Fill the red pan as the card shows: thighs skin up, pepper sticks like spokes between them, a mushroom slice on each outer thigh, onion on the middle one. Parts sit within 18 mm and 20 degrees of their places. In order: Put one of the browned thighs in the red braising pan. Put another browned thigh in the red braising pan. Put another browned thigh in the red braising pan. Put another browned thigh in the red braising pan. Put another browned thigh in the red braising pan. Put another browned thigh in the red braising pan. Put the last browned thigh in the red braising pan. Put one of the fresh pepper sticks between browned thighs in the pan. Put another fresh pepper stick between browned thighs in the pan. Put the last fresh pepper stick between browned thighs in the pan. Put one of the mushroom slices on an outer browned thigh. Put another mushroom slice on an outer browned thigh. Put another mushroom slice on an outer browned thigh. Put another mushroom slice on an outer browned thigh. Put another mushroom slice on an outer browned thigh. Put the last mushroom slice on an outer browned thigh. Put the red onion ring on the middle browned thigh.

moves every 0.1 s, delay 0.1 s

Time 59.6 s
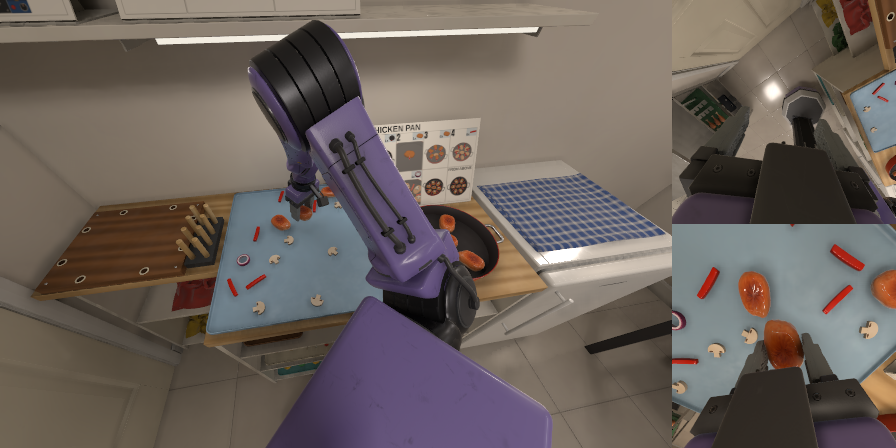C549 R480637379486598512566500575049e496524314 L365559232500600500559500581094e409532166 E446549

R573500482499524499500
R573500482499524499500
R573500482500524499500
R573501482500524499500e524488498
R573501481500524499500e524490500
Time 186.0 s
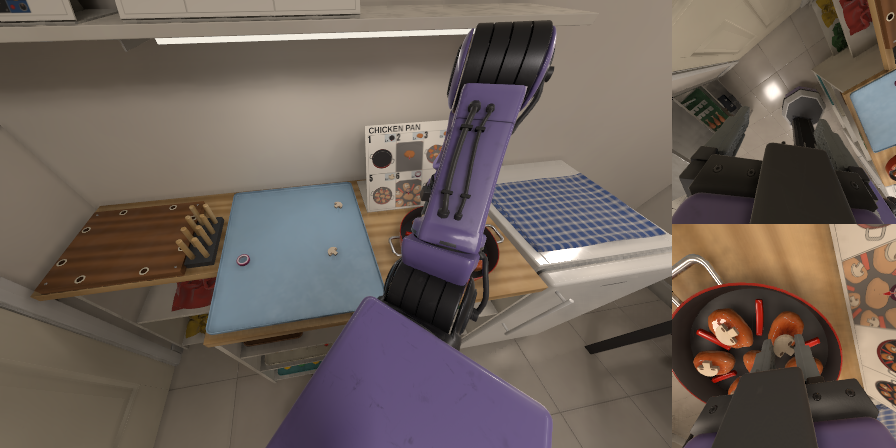C549 R578643379500600500511500599030e550526331 L365559232500600500559500581094e409532166 E446549

hold
hold
hold
R500503500
R500506500500501500500e496504506
R500511500500502500500e495506509
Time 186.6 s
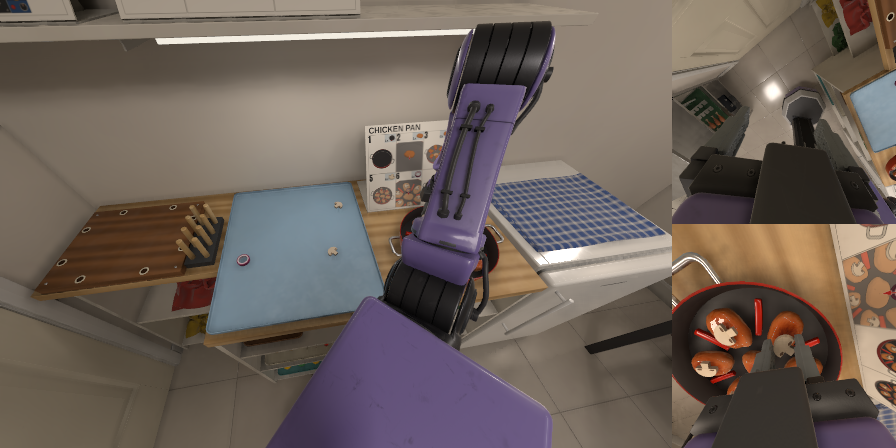C549 R578644379500600500511500599030e550526332 L365559232500600500559500581094e409532166 E446549

R500513500500503500500e495508510
R500512500e496507509
R501508500e495506507
R501505499e494504506
R500503499500500500514e495503505
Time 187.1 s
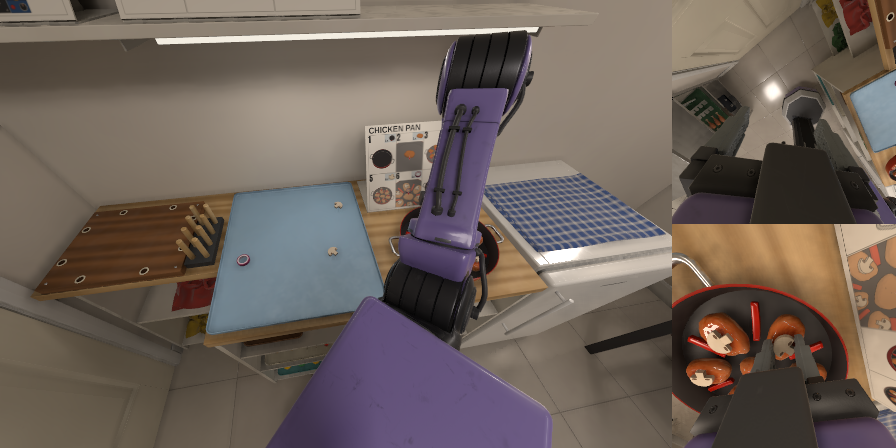C549 R578648379500600500514500599030e547529335 L365559232500600500559500581094e409532166 E446549

R500502500
hold
hold
R500499500
R500494499
R497487500e488494496
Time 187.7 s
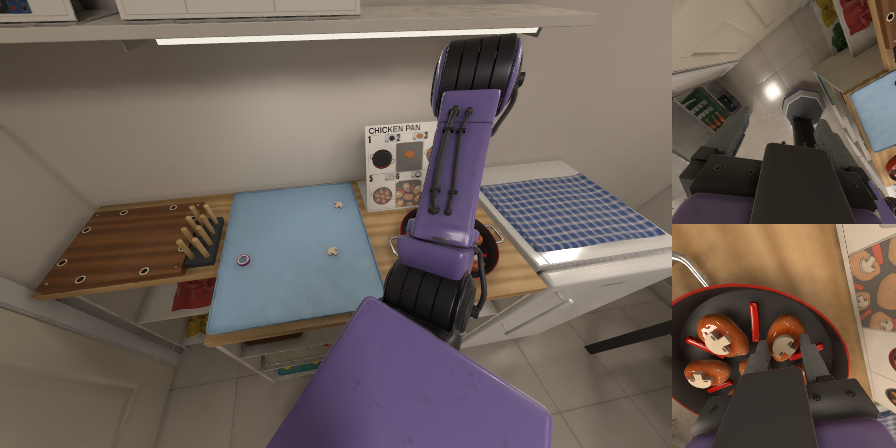C549 R578649379500600500514500599044e547529336 L365559232500600500559500581094e409532166 E446549

R487478502500503500500e473491495
R474472506500507500510e458490495
R457475511500511500500e451492495
R443484514500514500500e450496496
R435493516500516500500
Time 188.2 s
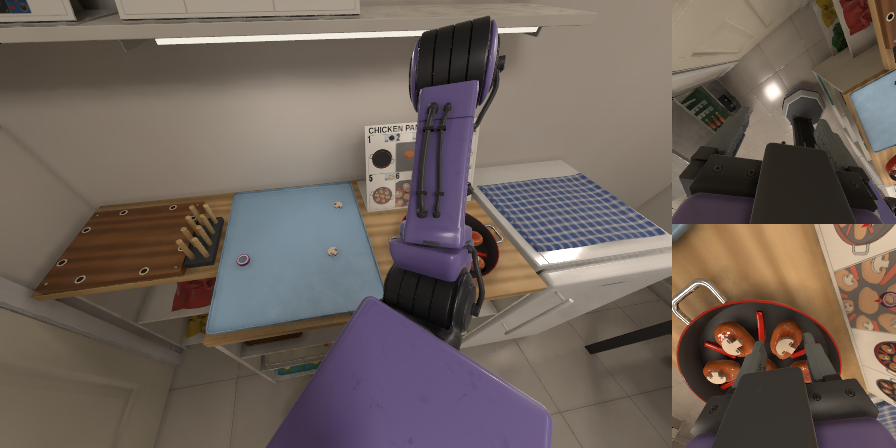C549 R569640381500600500522500598054e531525334 L365559232500600500559500581094e409532166 E446549

R433498518500517500500
R432500520499518500500
R433500522499518501500
R433500524500518501500e460514500
R434500526500517501500
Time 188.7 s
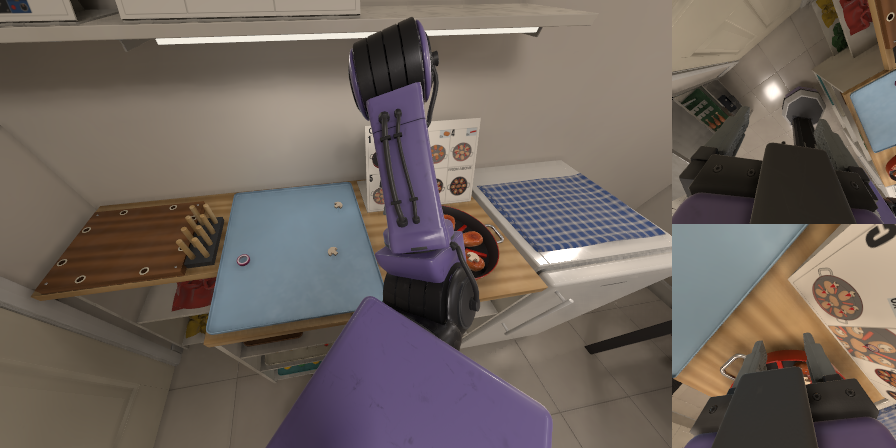C549 R542639389500600500545500589054e514528333 L365559232500600500559500581094e409532166 E446549

R435500529500517500500
R436501531500517500500
R438503532500517500500
R441507531501517501500e475528508
R452516526501514501500
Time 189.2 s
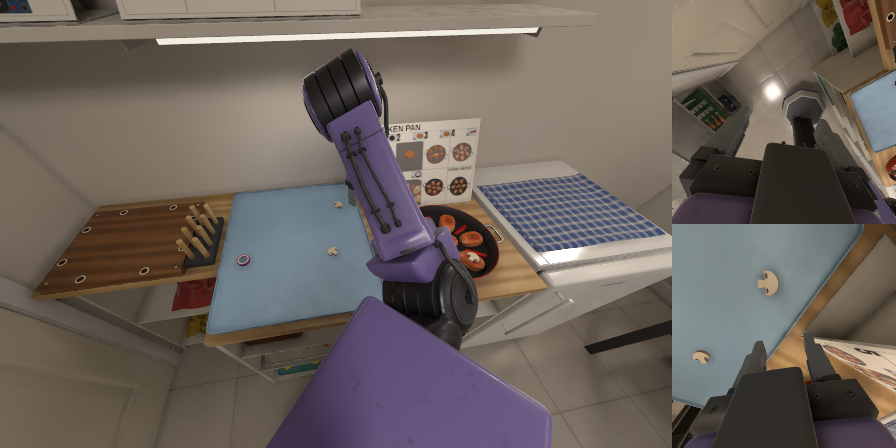C549 R519639400501600499563500577054e503535334 L365559232500600500559500581094e409532166 E446549

R464524519501510501500
R479525511
R491520506
R498512502
R500505500500501500500
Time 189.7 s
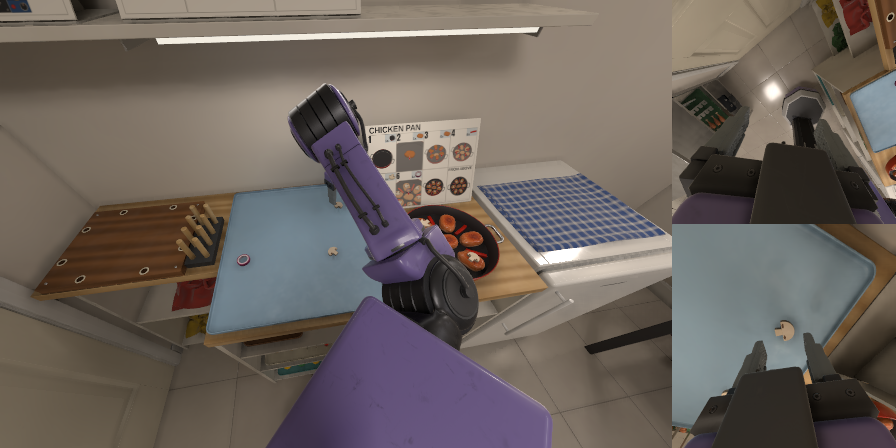C549 R505648408500600500573500568054e497546338 L365559232500600500559500581094e409532166 E446549

hold
R500500500
hold
hold
R501505501
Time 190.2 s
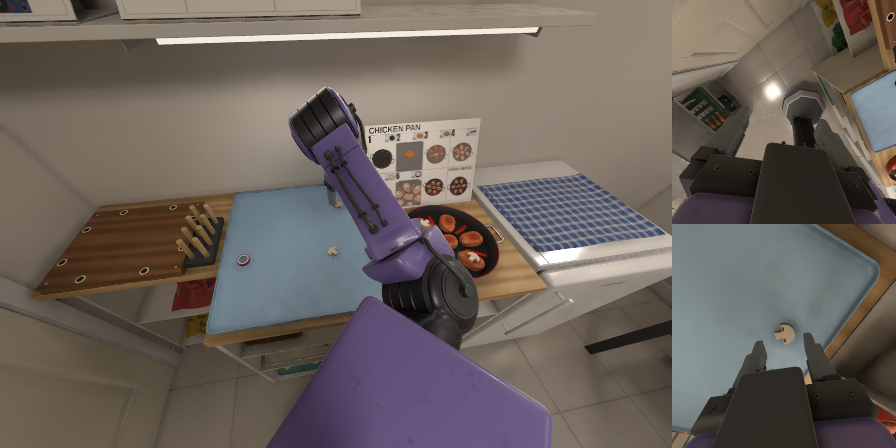C549 R504649408500600500574500568054e497546339 L365559232500600500559500581094e409532166 E446549

R501510502500501500500
R500516502
R500518502
R500517501
R501513501
